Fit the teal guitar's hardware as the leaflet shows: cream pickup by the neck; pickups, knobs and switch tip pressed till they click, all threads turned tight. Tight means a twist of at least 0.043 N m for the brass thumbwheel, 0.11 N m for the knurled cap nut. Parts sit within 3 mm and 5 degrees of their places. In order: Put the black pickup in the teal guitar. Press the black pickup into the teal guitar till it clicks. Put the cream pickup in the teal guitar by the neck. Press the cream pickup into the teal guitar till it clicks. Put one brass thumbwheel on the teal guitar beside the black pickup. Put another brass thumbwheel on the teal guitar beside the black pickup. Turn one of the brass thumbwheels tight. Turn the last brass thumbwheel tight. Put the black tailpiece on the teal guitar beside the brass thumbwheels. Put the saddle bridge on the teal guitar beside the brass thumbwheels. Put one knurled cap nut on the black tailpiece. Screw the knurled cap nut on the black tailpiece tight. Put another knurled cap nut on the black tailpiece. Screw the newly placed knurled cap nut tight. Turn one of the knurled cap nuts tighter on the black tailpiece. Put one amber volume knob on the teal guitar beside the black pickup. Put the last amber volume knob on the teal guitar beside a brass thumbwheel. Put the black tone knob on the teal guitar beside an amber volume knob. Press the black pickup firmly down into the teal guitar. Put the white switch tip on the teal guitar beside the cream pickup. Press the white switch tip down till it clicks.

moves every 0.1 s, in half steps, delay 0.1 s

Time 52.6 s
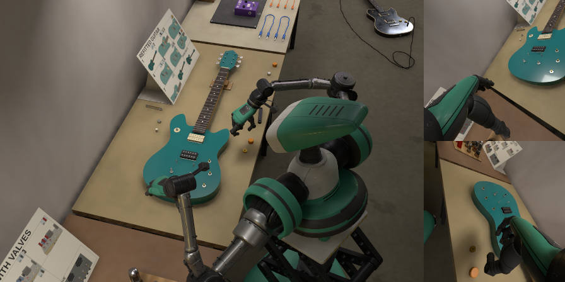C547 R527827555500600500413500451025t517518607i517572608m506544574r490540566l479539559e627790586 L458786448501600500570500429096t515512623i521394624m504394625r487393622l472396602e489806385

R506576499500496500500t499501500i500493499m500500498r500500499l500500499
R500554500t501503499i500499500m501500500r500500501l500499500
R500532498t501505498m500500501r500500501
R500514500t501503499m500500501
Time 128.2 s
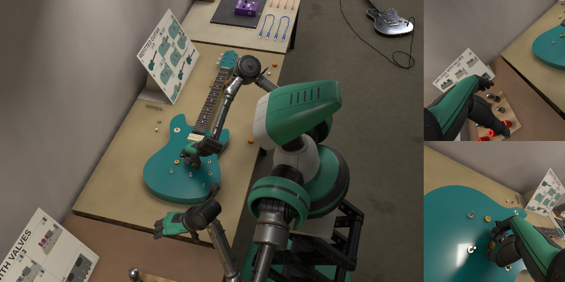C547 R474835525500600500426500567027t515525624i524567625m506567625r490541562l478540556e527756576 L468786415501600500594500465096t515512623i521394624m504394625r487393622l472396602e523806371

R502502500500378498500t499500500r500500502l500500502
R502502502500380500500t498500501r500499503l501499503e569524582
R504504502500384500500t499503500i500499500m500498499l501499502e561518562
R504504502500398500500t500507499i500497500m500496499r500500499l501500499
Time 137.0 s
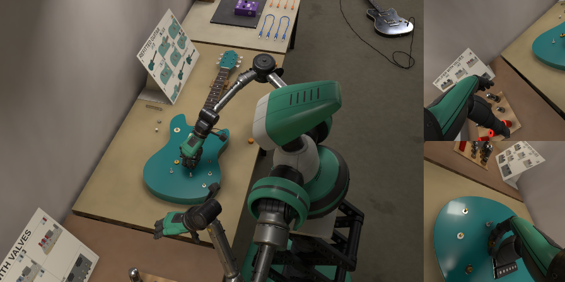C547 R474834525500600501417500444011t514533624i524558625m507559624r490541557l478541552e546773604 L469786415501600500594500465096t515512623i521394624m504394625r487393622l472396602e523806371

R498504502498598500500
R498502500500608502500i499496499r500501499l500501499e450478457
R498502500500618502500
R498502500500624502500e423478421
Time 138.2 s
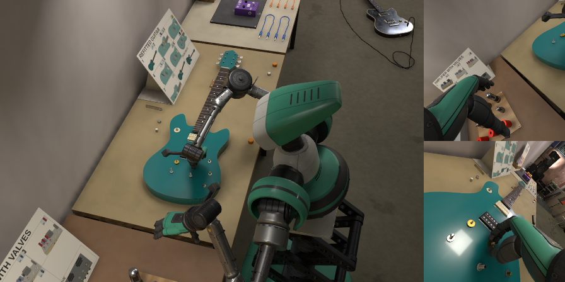C547 R474835525500600500520500598011t514533624i524559625m507559625r490542556l478542551e519761562 L468786415500600500594500465096t515512623i521394624m504394625r487393622l472396602e524806371

R500500502500514500500
hold
hold
R500500500500498500500t502505498i500498499m499497498
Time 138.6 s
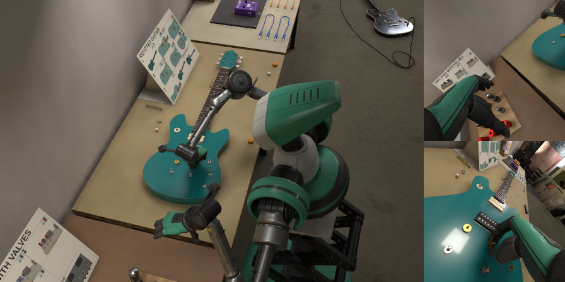C547 R474835525500600500526500597011t514533624i524559625m507559624r490542556l478542551e518761561 L468786415501600500594499465096t515512623i521394624m504394625r487393622l472396602e523806371

R500500502500496500500t500501500i500499500m500499500
R500500502500494500500t500499500i500501500m500501500
R500500500500486500500t500499500i500502500m501502500
R498500500500448498500t500498500i500503500m500503500e513482515
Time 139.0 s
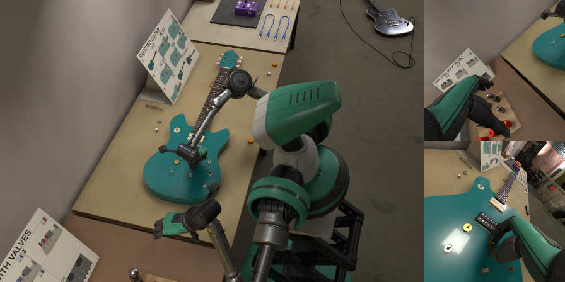C547 R474835525500600500520500598014t514532624i524560625m506560624r490542556l478542551e519761561 L468786415501600500594500465096t515512623i521394624m504394625r487393622l472396602e523806371

R498500500502406498500t500497500i500503500m500503500
R500500500502382498500t500494500i500506500m500506500r500499502l500499501e537466556
R502500500500378498500t499493500r500497503l501497503
R502500502500378498500t499494500i500504500m500504501r500499506l500499504e553480583
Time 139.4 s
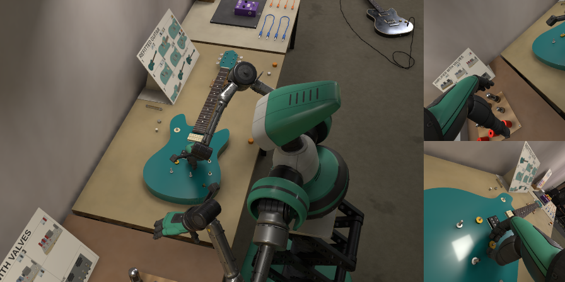C547 R474835525500600500460500592022t515528624i524565625m507565624r490541557l478541551e523756567 L468786415501600500594500465096t515512623i521394624m504394625r487393622l472396602e523806371

R502500500500378500500t500495500r500499504l500499503
R504502500500378500500r500500503l501499505e566502592
R504504500500378498500t500501500r500500502
R502502502500382498500t499502501r500500502l501500504e567524582
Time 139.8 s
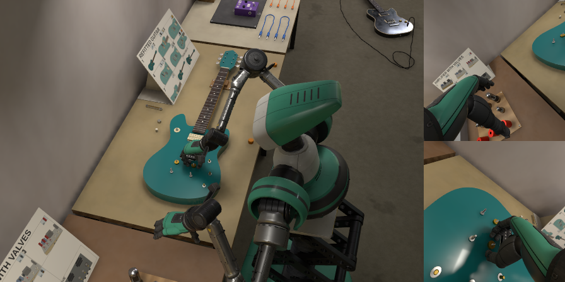C547 R474835524500600500402500521029t516524624i524567625m506568625r490540563l479539558e537755588 L468786415501600500594499465096t515512623i521394624m504394625r487393622l472396602e524806371

R502504504500386498500t499503500i500499500m500498499r500500503e559520563
R502504502500398498500t500507499i500496500m500496499r500500501l500500499e542514542
R502504502498412500500t499507498i500495499r500500497l500500497
R502506500498420498500t499499501i500499500m500502501r500500501l500500501e513548533
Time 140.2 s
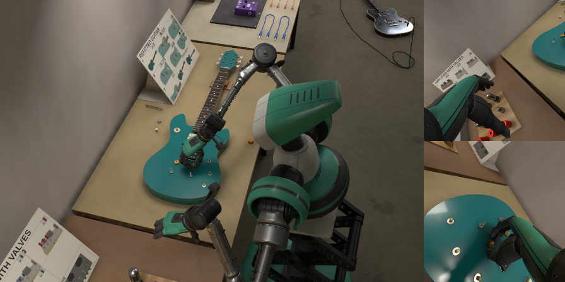C547 R474835525500600501409500458022t516529624i524567625m506565625r490540564l479539558e545757597 L468786415501600500594500465096t515512623i521394624m504394625r487393622l472396602e524806371

R500506498498422498500t499496501i500502500m500503501l500500502e497586534 Le500500500
R500506498498418496500e485614529
R502506500498416496500e477622514
R504508500500406496500t499498500i501502501
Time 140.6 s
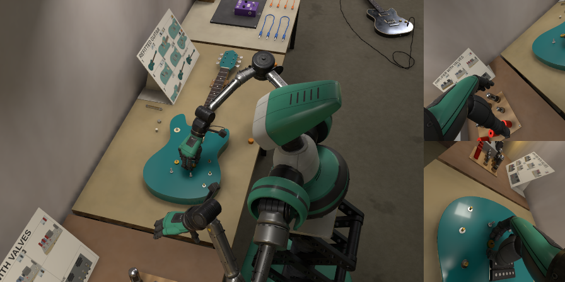C547 R474834525499600501451500413026t515527624i523568625m506567625r490540566l479539560e544777603 L468786415501600500594500465096t515512623i521394624m504394625r487393622l472396602e524806371

R504508500500394496500t500499500
R504508498501384494500
R504510498501378494500t500501500m500499500
R506508499503376494500t500506500i501494500m500495500
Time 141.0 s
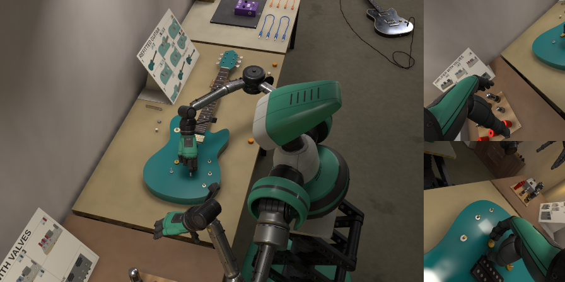C547 R473834525499600500514500401027t515526624i523568626m506567625r490540566l479539560e536786598 L468786415501600500594500465096t515512623i521394624m504394625r487393622l472396602e524806371

R506508501502376496500t500508500e424506409
R504508502502404496500t500505500i500494500m500495500e444496425
R502508504502448496500t500499500i500494500m500495500
R502508504502480498500i500493500m500495500
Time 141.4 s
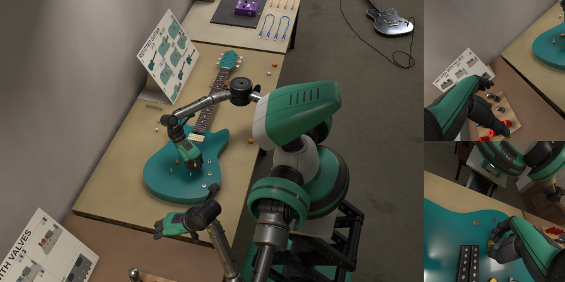C547 R474834524499600499576500436018t515530625i523564626m506562626r490540566l479539560e523788582 L468786415501600500594500465096t515512623i521394624m504394625r487393622l472396602e523806371

Rt500506499i500497499m500499499
R500508504502526500500t500511497i500496497m500499498r500500498l500500497
R500510504502574500500t500512497i500496498m500499498r500500497l501500497e539504558
R500508504502612500500t501512497i499494498m500498499e563500584
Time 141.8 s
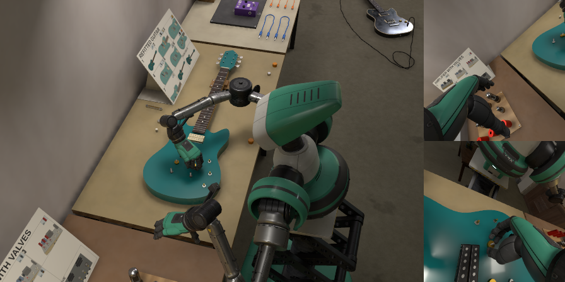C547 R474834525499600500565501424012t514532624i524561625m506559624r491540564l479539557e524788585 L468786415501600500594499465096t515512623i521394624m504394625r487393622l472396602e523806371

R504506502500626500500i499497500r500500497l501501498e576494589
R502506502498626502500t504508498m499496499r500500497l500500498
R500506500498624502500t505508498l500500498e578476567
R500506500498616502500r500500497l500500498e566454548
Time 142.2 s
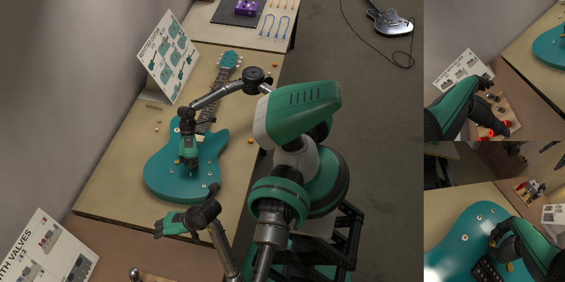C547 R474834525499600501496501400011t513534624i524559625m506559624r491540561l479540555e535787597 L469786415501600500594500465096t515512623i521394624m504394625r487393622l472396602e523806371

R500506502498604502500
R500506502498594502500r499501497l500501498e535444515
R500504500498592502500
R500504500498590502500e507446493
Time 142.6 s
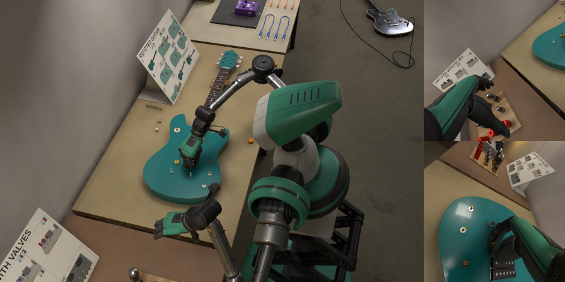C547 R474834525500600501428500431011t515534624i524560625m506558624r490540558l479541552e547774604 L469786415501600500594500465096t515512623i521394624m504394625r487393622l472396602e524806371

R498504500498590502500r500501499l500501499
R498504500500596500500
R498502500500604500500e454474458
R498502500500614502500t502508498r500502499
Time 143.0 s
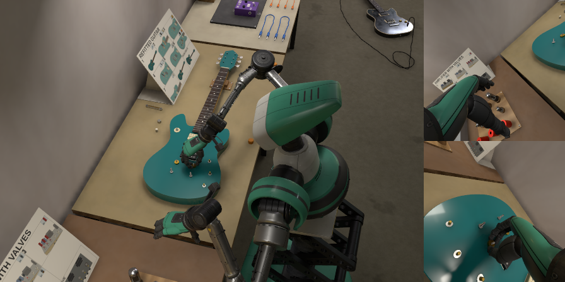C547 R474835525500600500401500488011t515534624i523560625m506558624r490541557l478542552e542768599 L469786415501600500594500465096t515512623i521394624m504394625r487393622l472396602e523806371

R498502498500620502500e423476419
R498502498500626502500
R496502500500628502500e424492403
R498500500502628502500
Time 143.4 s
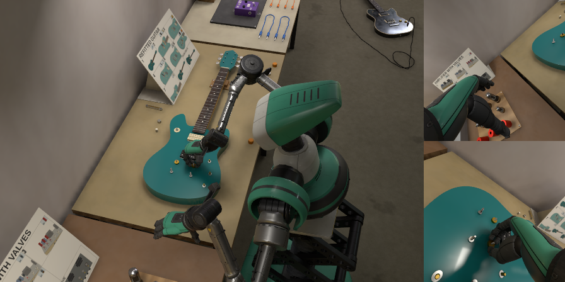C547 R474835525500600499425501566011t513533624i523560625m506558624r490543556l478542551e528765583 L468786415501600500594500465096t515512623i521394624m504394625r487393622l472396602e523806371

R498500500502628502500e440518408
R500502500502628500500e456502412
R500502500500628500500t503510498i500496499m500496499l500500499e470472407
R498500500502602502500e483470424
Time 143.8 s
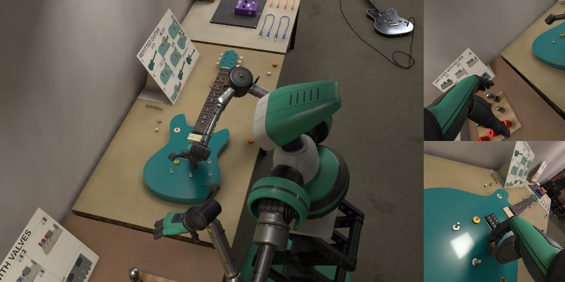C547 R474835525500600499501501600011t512534624i524560625m506558624r490543556l478542551e519764566 L468786415501600500594500465096t515512623i521394624m504394625r487393622l472396602e523806371

R498500502502556502500t505510497m500496498 Le494504503
Re497496486
hold
R498500502500502500500
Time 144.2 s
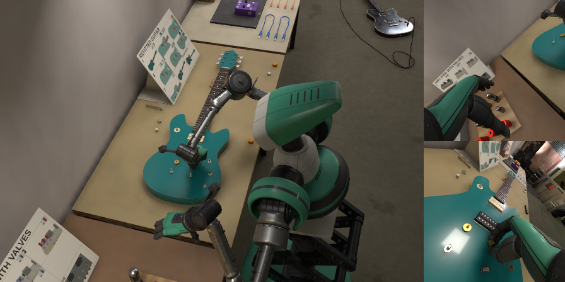C547 R474835525500600500525500597010t514533624i524559625m506558624r490543556l478542551e518761561 L468786415501600500594500465096t515512623i521394624m504394625r487393622l472396602e523806371

Rt503507498i499497499m500497499
R500500502500500500500t501502500i500499500m500499500
R498500502500498500500t500499500i500501500m500501500
R498500502500496500500t500499500
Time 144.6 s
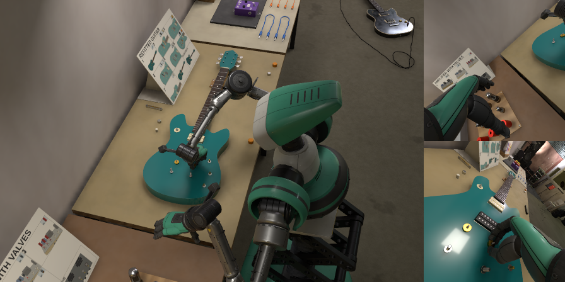C547 R474835525500600500524500597012t514532624i524560625m506558625r490543556l478542551e518761561 L468786415501600500594500465096t515512623i521394624m504394625r487393622l472396602e523806371

R498500500500486500500t500498500i500502500m500502500
R500500500500448500500t500498500i500503500m500503500
R500500500500408498500t501494500i500507500m500507500r500499501l500499501
R500500500502384498500t500493500m500508500r500499502e537466558
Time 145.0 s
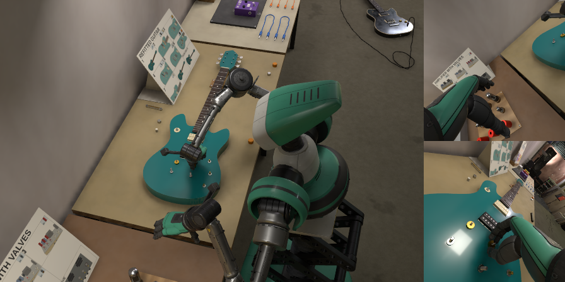C547 R474835525500600500501500600017t515531624i524562625m506561625r490543556l478541551e519760563 L468786415501600500594499465096t515512623i521394624m504394625r487393622l472396602e523806372

R502500500502378498500t500494500m501506501r500498506l500499504
R502500500502378498500t500496500m501505501r500499504l501499504e553476579
R502502502500378498500t500499500m501502501r500498504l501499506
R500502502500378498500t500501500m500500501r500498503e568504596
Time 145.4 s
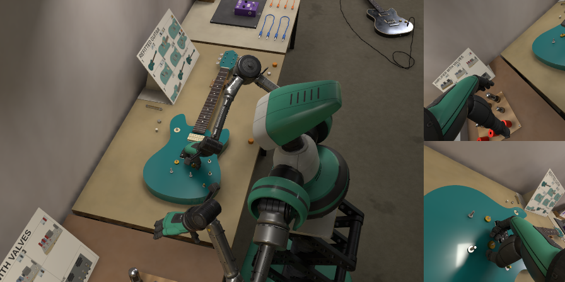C547 R474835525500600501419500559029t516524624i524568625m506569625r490541561l478540556e530755580 L468786415501600500594499465096t515512623i521394624m504394625r487393622l472396602e523806371

R502502502500378498500m500499500r500499503l501500504
R502502502500382498500i500499500r500501503e569520582
R504504502498386498500t499505500i500497500m500497499r500501501l501500500e562518566
R502504502498398498500t500501500i500499500m500499500r500500502l500499500e544514542
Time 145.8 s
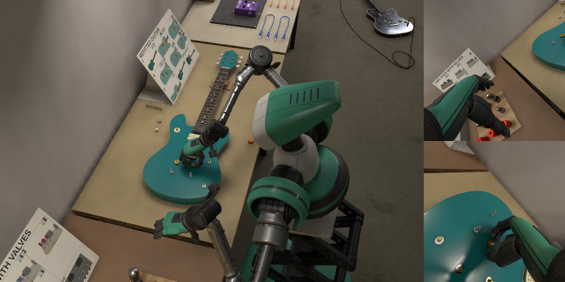C547 R474835525500600501402501481026t515526624i524568625m506567625r490540565l479539559e543758595 L468786415501600500594500465096t515512623i521394624m504394625r487393622l472396602e523806372

R502506500498412498500m500501500r500500501
R500506500498422498500m500501500l500500501
R502506500498422498500e497576530 Le500500500
R502506498498420496500e487610529
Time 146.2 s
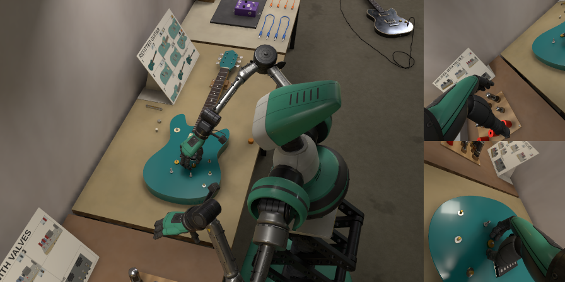C547 R474834525499600501424500435026t515527624i523567625m506568625r490540566l479539560e547761600 L468786415501600500594499465096t515512623i521394624m504394625r487393622l472396602e523806371

R502508498498416496500e475624514
R502508500501404494500i501501500e461610490
R504508500501390494500
R506508499501380494500
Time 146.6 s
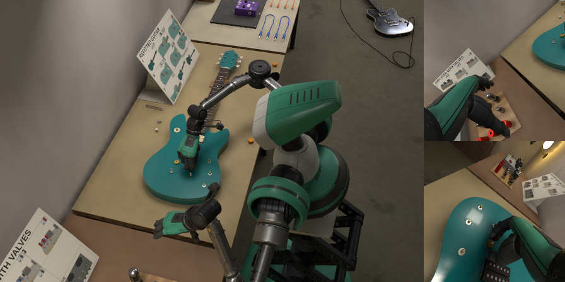C547 R473834525499600501485501401027t515527624i524568625m506567625r490540566l479539560e539786600 L468786415501600500594500465096t515512623i521394624m504394625r487393622l472396602e523806371

R504508498501376494500m500499500e424526429
R504508498501376494500t500506500i500494500m500494500e421512415
R504506500502378496500t500509500i500490500m500495500e426502409
R504506502502408496500t500504500m500495500
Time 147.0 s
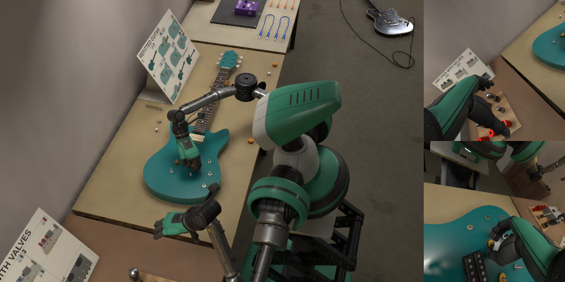C547 R474834524499600499556500417021t515529624i523566625m506564625r490540566l479539560e528789590 L468786415501600500594500465096t515512623i521394624m504394625r487393622l472396602e523806371

R502506502502452496500t500498500i500495500m500495500
R502506502502484498500t500503499i500499500m500499500
R502506502t500509498i500498499m500498499r500500498l500500498
R502508502502530500500t501515496i499495498m499497498r500500497l500500497
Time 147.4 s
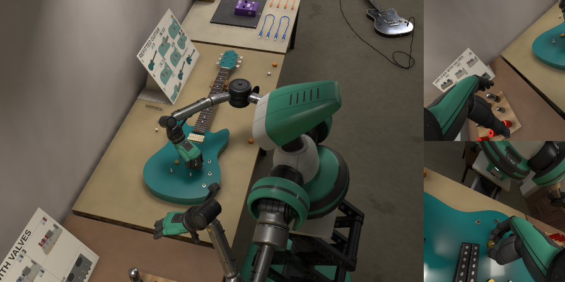C547 R474834524499600499579500439015t516530624i523561625m506560625r490540566l479539560e521789580 L468786415501600500594500465096t515512623i521394624m504394625r487393622l472396602e523806371

R500508502502578500500t501516495i499493497m499495497l501500497e541502560
R500508502500614500500t501516495i499493498r500500497l501501497e565500584
R502506500498626500500t503515496r500500497e577494587
R500506500498626500500m500495498l500500498
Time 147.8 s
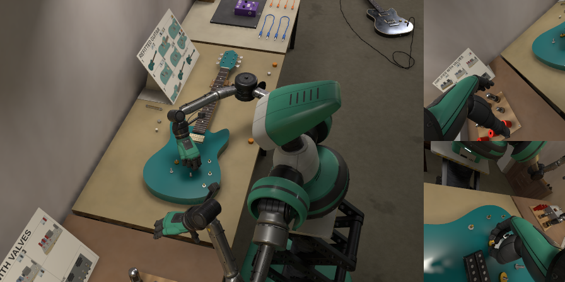C547 R474834525499600501536501407010t513534623i524558624m505559624r491540562l479540556e528788590 L468786415501600500594500465096t515512623i521394624m504394625r487393622l472396602e522806372

R500506500498624502500t505513496r500500497l500500498e577476565
R500506500498616502500e562456546
R500506500496604502500r499501497l500501498
R498506500496596502500e533446515
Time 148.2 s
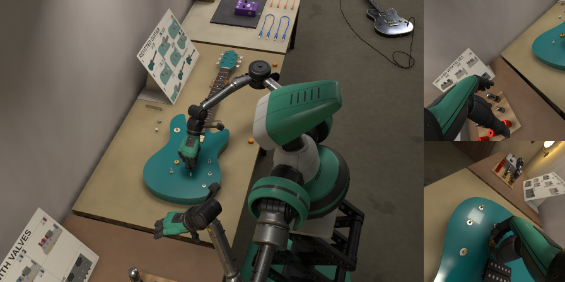C547 R474834525499600501451501413010t514534624i524558624m506559624r490540559l479540553e544781604 L469786415501600500594499465096t515512623i521394624m504394625r487393622l472396602e523806371

R498504500498592500500
R500504500498592500500r500501499l500501498e500480496
R498504500498594500500
R498504500498602502500
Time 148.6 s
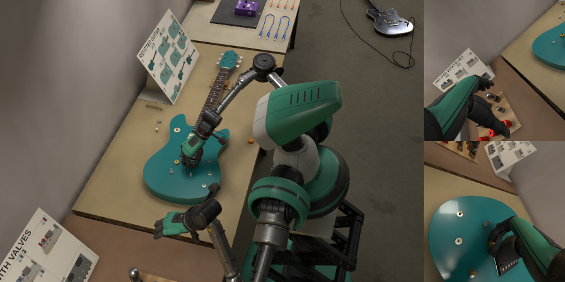C547 R474835525500600500413500451010t515534624i524559625m506558624r490541557l478541552e546775604 L469786415501600500594500465096t515512623i521394624m504394625r487393622l472396602e523806371

R498502498500610502500t504513496i498494498r500501499
R498502498500620502500
R496502498500626502500e417486420
R496502500500628502500
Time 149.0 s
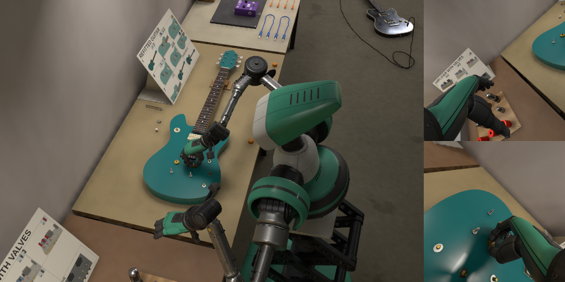C547 R474835525500600499406500534010t515534624i523559625m506558624r490542556l478542551e533773593 L469786415501600500594500465096t515512623i521394624m504394625r487393622l472396602e523806371

R498502500500628502500e425490401
R498502500502628502500e439470396
R498502500502628500500t507514496r500501500e453454393
R500500502502628500500e467450397
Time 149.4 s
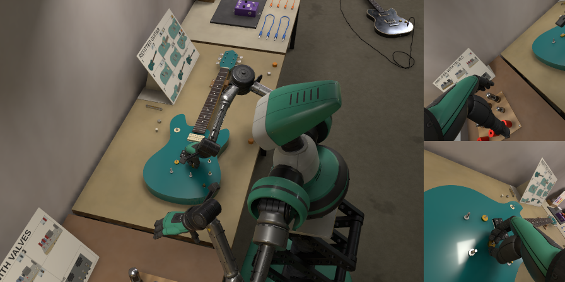C547 R474835525500600499455500589010t512534624i523559625m506559624r490542556l478542551e523770579 L468786415501600500594500465096t515512623i521394624m504394625r487393622l472396602e523806371

R500500502500626500500e478452404 Le500498500
R498500502502590502500t511513496i499493498m500496499e488468431
R498500502502544502500
hold
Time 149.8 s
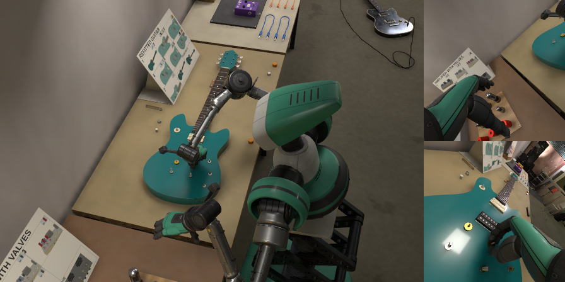C547 R474835524499600500524500597008t514535623i524558625m506559624r490543556l478542551e518761561 L468786415501600500594500465096t515512623i521394624m504394625r487393622l472396602e523806371

Rt508510497i498495498
Rt505504499i499498499m500498499l500500501
Rt503502500i499499500m500499500r500500501
R500504502500500498500t500501500i500499500m500499500r500499500l501500500
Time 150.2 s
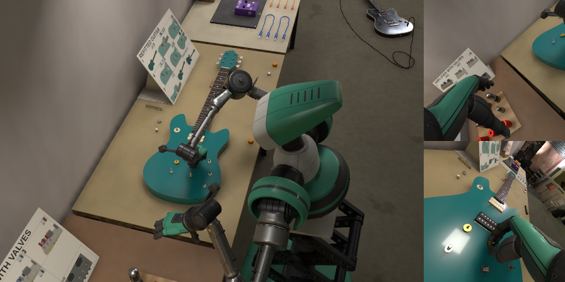C547 R474835524499600500524500597010t514534624i524558625m506559624r490543556l478542551e518761561 L468786415501600500594499465096t515512623i521394624m504394625r487393622l472396602e523806371

R500504502500498498500t500501500i501500500m500501500r500500499l500500499
R500504502500496500500t501500500i500501500m500502500r500500499
R500502502500478500500t501499500i500503500m500503500
R500502502500438498500t501498499i500503500m500503500e516480524
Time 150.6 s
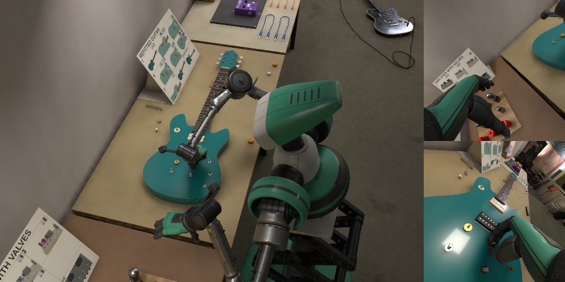C547 R474835525499600500521500598013t513533624i524559625m506560625r490543556l478542550e518761561 L468786415501600500594500465096t515512623i521394624m504394625r487393622l472396602e523806371

R500502500500402498500t502495499i500507500m500505500r500499502l500500501
R502500500502384498500t502494500m500505500r500498506l501498505e537466554
R502500500502382500500t501493500m501506501l501499504
R502500502500382500500t500497501i500502500m501505501l501498505e553480579
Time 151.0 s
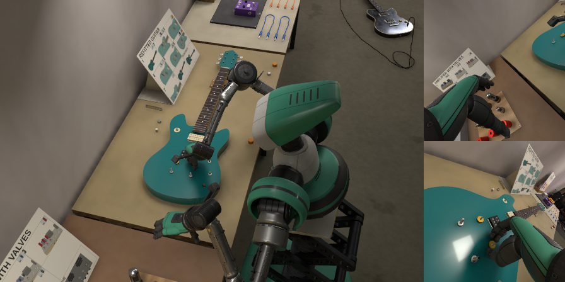C547 R474835525500600501447499585025t516527624i524566625m506566625r490541561l478540554e525755572 L468786415501600500594500465096t515512623i521394624m504394625r487393622l472396602e523806371

R502500502500398498500t499499501m500502501r500500502l500499504
R502500500500440500500r500500502l500499504
Rm500499500r500500502l500500502
Rr500500502l501500501
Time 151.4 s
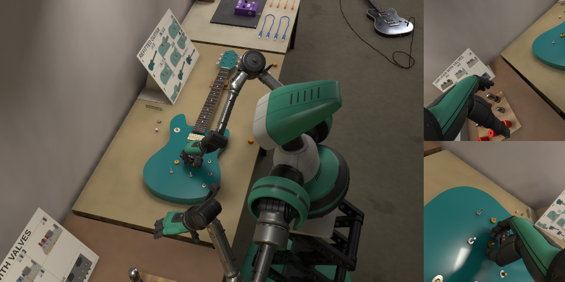C547 R474835525499600500414499551027t516526624i524567625m506568626r490540564l478539559e532754582 L469786415501600500594500465096t515512623i521394624m504394625r487393622l472396602e523806371

Rt498499500r500500502
Rl500500501
hold
hold
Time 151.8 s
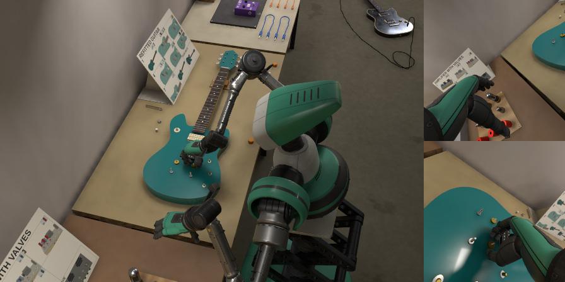C547 R474835525499600500414500551027t515526624i524567625m506568625r490540565l479539560e532754582 L468786415501600500594499465096t515512623i521394624m504394625r487393622l472396602e523806371

hold
Rt500502500i500498500m500497500
Rt500505500i500496500m500495500
Rm500495500
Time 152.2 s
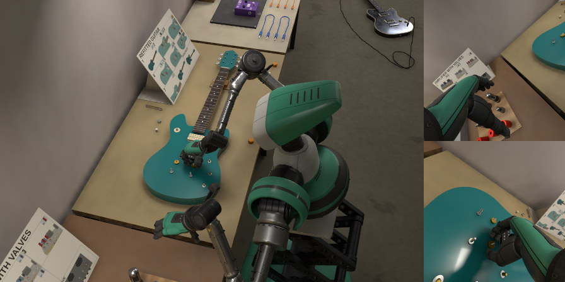C547 R474835525500600500414500552025t515526624i524566625m506566625r490540565l478539560e532754582 L468786415501600500594500465096t515512623i521394624m504394625r487393622l472396602e523806371

Rt500505500i500496500m500495500
R500502502t500506500i500496501m500495500
Rt500507499i500496500m500495500
Rt500508499i500495500m500499500
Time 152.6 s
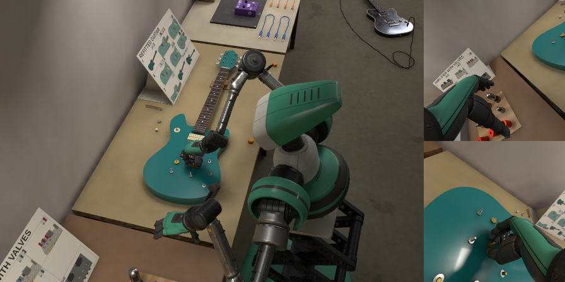C547 R474835524500600500414500551018t515528625i524561626m506561626r490540565l478539560e532754582 L469786415501600500594500465096t515512623i521394624m504394625r487393622l472396602e523806371

Rt500508499i500494500m500500499
Rt500502499
Rt500506498i499498499m500495499
Rt501512496i498496497m499492497r500500498l501500498
